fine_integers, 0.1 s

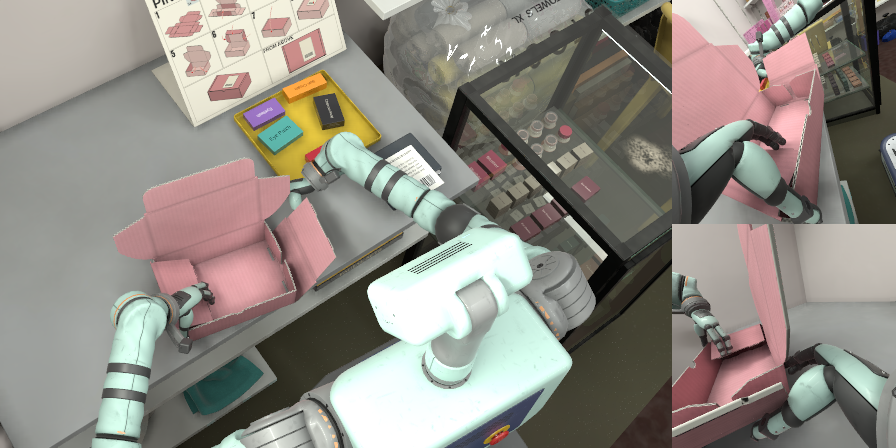R 502 4 905, -63 58 -51, 70 72 -5, 76, tips 12 -5 104, 18 84 106, 3 84 105. L 399 225 907, -14 -11 -98, -59 81 0, 81, tips 13 12 102, 17 -82 105, 3 -85 105. Base. Camera -184 380 2340, 39 -30 -87, -50 -86 7
50159,390,90524,-8317,-19697,-4092,7586,1193,-465,10440,1771,8358,10561,333,8405,10531,39854,22505,90663,9167,-28242,852,8060,1342,1156,10228,1732,-8155,10499,332,-8453,10460,0,0,0

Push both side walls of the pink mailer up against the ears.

50141,405,90531,-8311,-19695,-4091,7559,1220,-438,10448,1771,8258,10561,333,8305,10531,40597,22480,90588,6874,-29384,838,6854,1242,-344,10628,1732,-8055,10699,332,-8253,10560,-5,0,0
